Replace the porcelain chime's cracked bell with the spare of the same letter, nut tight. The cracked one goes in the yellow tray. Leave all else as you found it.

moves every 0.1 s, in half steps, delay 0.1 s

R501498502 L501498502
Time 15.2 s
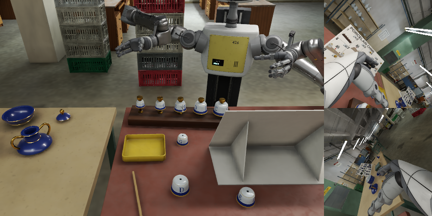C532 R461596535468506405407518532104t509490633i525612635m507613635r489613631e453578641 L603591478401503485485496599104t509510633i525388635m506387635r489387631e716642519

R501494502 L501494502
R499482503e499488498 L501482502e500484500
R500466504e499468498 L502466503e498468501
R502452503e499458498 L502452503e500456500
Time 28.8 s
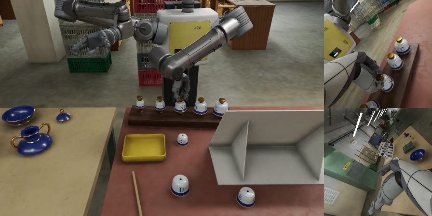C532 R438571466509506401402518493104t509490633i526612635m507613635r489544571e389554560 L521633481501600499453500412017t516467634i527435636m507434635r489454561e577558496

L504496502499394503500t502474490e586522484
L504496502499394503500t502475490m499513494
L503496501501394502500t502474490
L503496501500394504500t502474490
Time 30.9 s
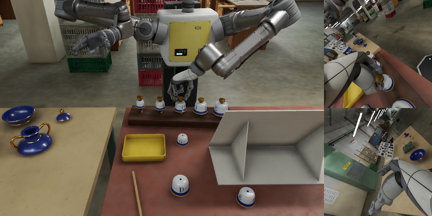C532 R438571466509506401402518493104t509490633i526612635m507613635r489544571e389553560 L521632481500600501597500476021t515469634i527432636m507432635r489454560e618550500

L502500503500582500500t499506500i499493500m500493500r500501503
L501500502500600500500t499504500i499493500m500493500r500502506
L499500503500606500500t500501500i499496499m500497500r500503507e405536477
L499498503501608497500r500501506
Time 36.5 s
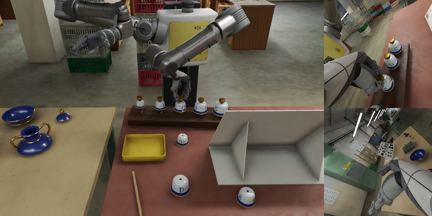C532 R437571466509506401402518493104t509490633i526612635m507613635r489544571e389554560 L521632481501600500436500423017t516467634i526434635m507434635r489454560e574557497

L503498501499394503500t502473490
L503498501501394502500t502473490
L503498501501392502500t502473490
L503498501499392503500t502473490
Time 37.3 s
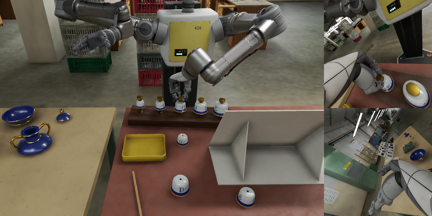C532 R438571466509506401402518492104t509490633i526612635m507613635r489544571e389553560 L521632481502600500578499438017t516467634i526434635m507434635r489454560e611554497

L504496502500414504500t502473490
L504496502498436504500t502473490
L504496502499466503500t502473490
L501496502499488503500t502473490
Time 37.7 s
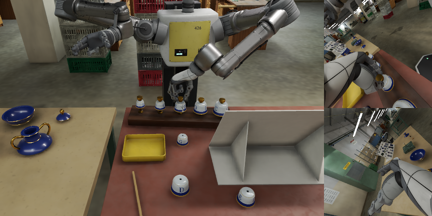C532 R437571466509506401402518493104t509490633i526612635m507613635r489544571e389553560 L521632481501600501598500481017t516467634i526434635m507434635r489454560e618546501

Lt502473490
Lt502473490
Lt501473490
Lt501473490
L504498502t500486496i499507498m500506498
Lt500499500i500501500m500501500
L502498503499504498500t500501500i500499500m500499500
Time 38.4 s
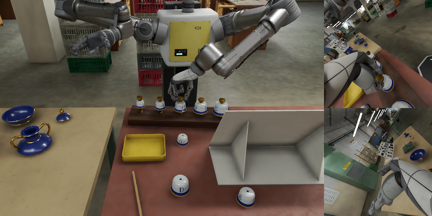C532 R437571466509506401402518493104t509490633i526612635m507613635r489544571e389553560 L521632481500600501598500482018t516468634i527434636m507434636r489454560e619546501

L502498503499506498500
L502498503500520500500t500500499i500499499m500499499
L503498501500544500500t500501500
L503500501500570500500t499504500i500495500m500495500r500500501
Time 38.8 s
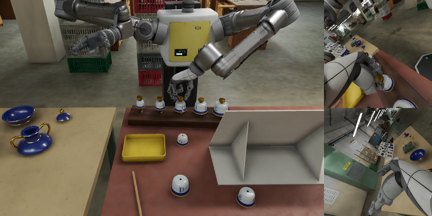C532 R438571466509506401402518493104t509490633i526612635m507613635r489544571e389553560 L521632481500600500594500465022t515470634i527432635m507431635r489454560e617550500

L501500502500592500500t499505500i499494500m500493500r500502505
L499498503500604500500t500502500r500503507
L499498503502606499500m500498500r500502507
L499498503501608497500r500501506
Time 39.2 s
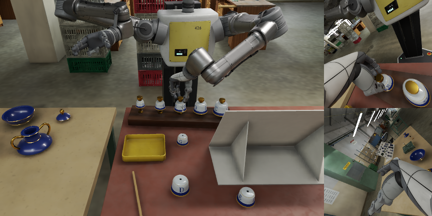C532 R438571466508506401402518493104t509490633i526612635m507613635r489544571e389553560 L521632481499600500546501411031t515473634i526426635m507425635r489457567e603560494

L500498504499608498500m500501500r500500504
L500498504498608497500
L500498504498608497500e398490511
L500498504498608497500
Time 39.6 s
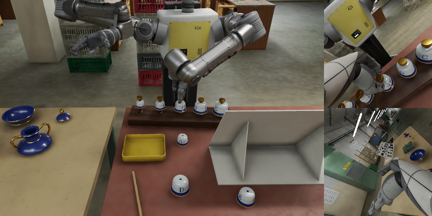C532 R437571466508506401402518493104t509490633i526612635m507613635r489544571e389553560 L521632481499600500467500406031t515473634i526426635m507426635r489457571e582561495

L502498503498608497500
L501498502498608497500
L501498502497608499500
L502498503497608499500e473452521
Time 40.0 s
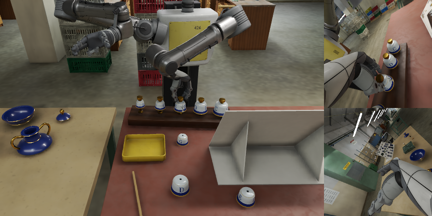C532 R437571466509506401402518493104t509490633i526612635m507613635r489544571e389554560 L521632481499600501409500458031t515473634i526426635m507426635r489457571e571554498

L502498503497608499500
L502496503497608499500
L501496502497608499500
L503496501497608499500
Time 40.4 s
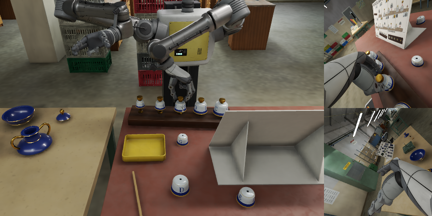C532 R437571466509506401402518492104t509490633i526612635m507613635r489544571e389554560 L521632481500600500407500538031t515473634i526426635m507426635r489457571e572543502

L501498502500606500500e541458511
L502498503500606500500
L502498503498608501500
L502496503499608503500
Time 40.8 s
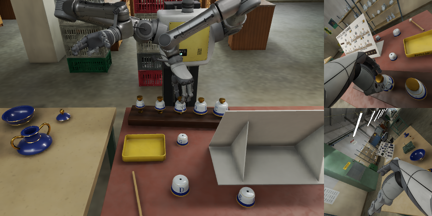C532 R437571466509506401402518492104t509490633i526612635m507613635r489544571e389554560 L521632481501600500463500593031t515473634i526426635m507426635r489457571e585535503

L502496503501606502500
L502498503501608502500e602502500
L502498503499608503500
L502498503500596504500
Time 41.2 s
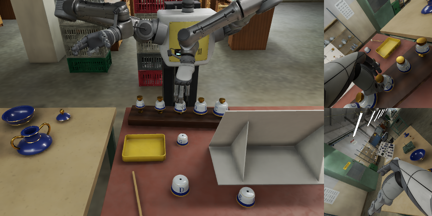C532 R438571466509506401402518492104t509490633i526612635m507613635r489544571e389553560 L521632481501600500542499591031t515473634i526426635m507426635r489457571e605535503

L504498502502576503500
L503498501502548503500
L501498502500520504500
hold
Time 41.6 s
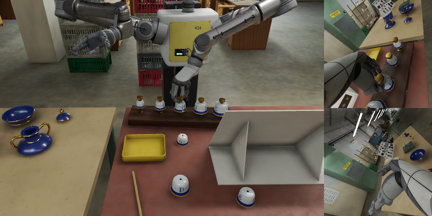C532 R438571466509506401402518492104t509490633i526612635m507613635r489544571e389553560 L521632481501600500573500568031t515473634i526426635m507426635r489457571e615539504

L502496503501500502500
L502498503
hold
Lt500497500i500502500m500503500
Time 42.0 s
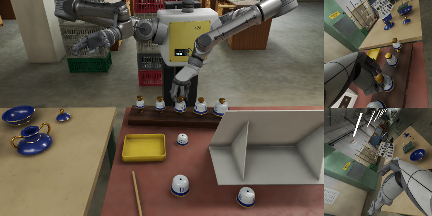C532 R438571466509506401402518493104t509490633i526612635m507613635r489544571e389553560 L521632481500600500573500568031t515473634i526426635m507426635r489457571e616539504

Lt501496500i500504500m500505500
hold
Lt501497500i500504500m500505500
L501498502500498500500t500497500i500504500m500505500
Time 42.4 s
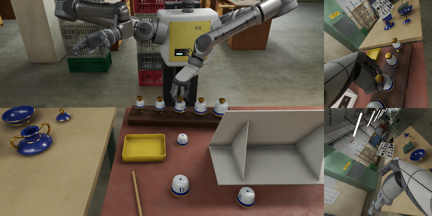C532 R438571466509506401402518493104t509490633i526612635m507613635r489544571e389553560 L521632481500600500573500568022t515469634i526430635m507431635r489457571e616539504

L501498502500496500500t500502500i500504500m500505500
L501498502498490501500i500504500m500499500
L502498503498484501500t500495499i500501500m500502499
L502498503500470500500t502483496i499505498m500508497r500500498e472488500
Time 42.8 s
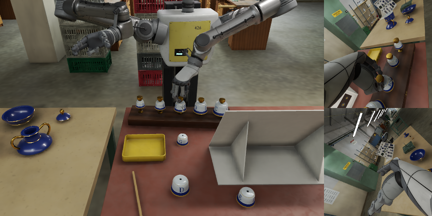C532 R437571466509506401402518493104t509490633i526612635m507613635r489544571e389553560 L521632481499600500568500573021t515470634i526433635m507433635r489457571e614538504

L502500503500450500500t502478494i498508497m500511496r500500497
L502500503499430498500t502479494i498509497r500500497
L499498503499410498500t502477492i498511496m499511495r500500497e412486496
L499498503500398500500t502475491i498512496m499513494r500500497
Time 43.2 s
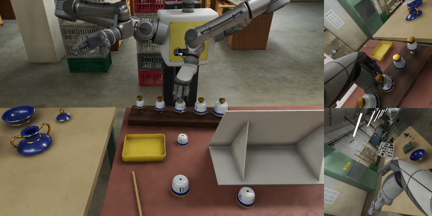C532 R438571466508506401402518493104t509490633i526612635m507613635r489544571e389553560 L521632481499600500524500597017t516468634i526434635m507434635r489456567e602535503

L499498503499394498500t502473490i498513496r500500497
L501498502499392498500t502473490r500499497e396508501
L501498502499392498500t502473490r500499497
L501498502501394497500t502473490i498512495r500499497
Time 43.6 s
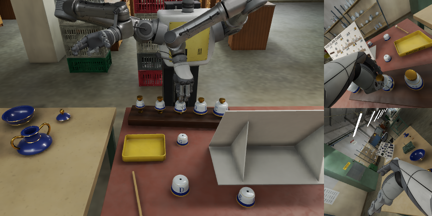C532 R437571466508506401402518493104t509490633i526612635m507613635r489544571e389554560 L521632481499600500447500585017t516468634i526434635m507435635r489456563e582536503

L500500500502394499500t502473490
L500500500500394500500t502473490r500499498
L501498502499394498500t502473490
L500498500499394498500t502473490r500498499
